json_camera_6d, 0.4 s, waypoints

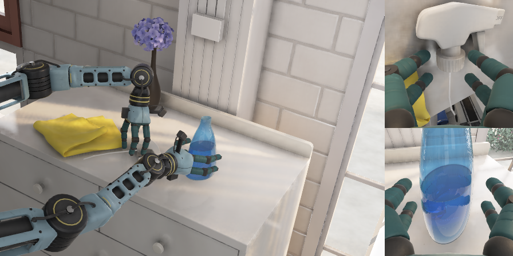R 23 76 1446, 62 -13 78, 75 39 -53, 96, tips 19 -56 131, 19 56 131, -19 56 131, -19 -56 131. L -177 60 1531, -14 96 23, 44 27 -86, 48, tips 19 32 131, 19 -32 131, -19 -31 131, -19 32 131. Camera 862, 9 -86 -50
{"right": {"position": [0.023, 0.076, 1.446], "rotation": [0.234, -0.911, -0.339, 0.752, 0.391, -0.531], "gripper": 0.096, "thumb": [0.019, -0.056, 0.131], "index": [0.019, 0.056, 0.131], "middle": [-0.019, 0.056, 0.131], "ring": [-0.019, -0.056, 0.131]}, "left": {"position": [-0.177, 0.060, 1.531], "rotation": [0.886, 0.015, 0.463, 0.443, 0.266, -0.856], "gripper": 0.048, "thumb": [0.019, 0.032, 0.131], "index": [0.019, -0.032, 0.131], "middle": [-0.019, -0.031, 0.131], "ring": [-0.019, 0.032, 0.131]}}

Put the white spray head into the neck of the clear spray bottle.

{"right": {"position": [0.023, 0.077, 1.446], "rotation": [0.234, -0.911, -0.339, 0.751, 0.391, -0.532], "gripper": 0.096, "thumb": [0.019, -0.056, 0.131], "index": [0.019, 0.056, 0.131], "middle": [-0.019, 0.056, 0.131], "ring": [-0.019, -0.056, 0.131]}, "left": {"position": [-0.176, 0.059, 1.531], "rotation": [0.886, 0.015, 0.463, 0.443, 0.266, -0.856], "gripper": 0.032, "thumb": [0.019, 0.015, 0.131], "index": [0.019, -0.023, 0.132], "middle": [-0.019, -0.041, 0.131], "ring": [-0.019, 0.042, 0.131]}}
